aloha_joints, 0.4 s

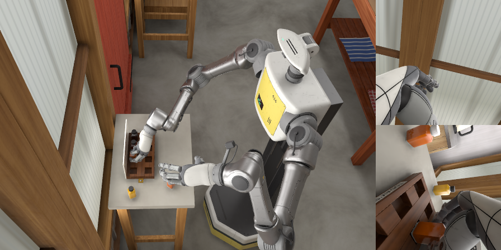R joints 33 30 -50 95 24 -42 -30, 711 -89 73, 64 -13 -75, 20 98 0, 26, tips 15 30 134, 25 72 135, 6 71 135, -11 47 60. L joints 47 61 9 125 79 -88 80, 586 281 610, 20 -73 -66, -98 -18 -9, 104, tips 9 10 133, 25 -112 135, 7 -113 135, -11 -113 131. Torso joints 911. Camera 755 815 1640, -18 -54 -82, -97 25 5
[0.818, 1.068, 0.162, 2.183, 1.383, -1.540, 1.400, 1.00, 0.009, 0.010, 0.133, 0.025, -0.112, 0.135, 0.007, -0.113, 0.135, -0.011, -0.113, 0.131, 0.573, 0.529, -0.869, 1.658, 0.424, -0.729, -0.526, 0.25, 0.015, 0.030, 0.134, 0.025, 0.072, 0.135, 0.006, 0.071, 0.135, -0.011, 0.047, 0.060, 0.911]

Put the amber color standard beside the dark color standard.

[0.818, 1.068, 0.162, 2.183, 1.383, -1.540, 1.400, 1.00, 0.009, 0.010, 0.133, 0.025, -0.112, 0.135, 0.007, -0.113, 0.135, -0.011, -0.113, 0.131, 0.566, 0.524, -0.877, 1.634, 0.426, -0.703, -0.539, 0.11, 0.016, 0.057, 0.125, 0.024, 0.057, 0.130, 0.006, 0.056, 0.129, -0.011, 0.046, 0.060, 0.911]
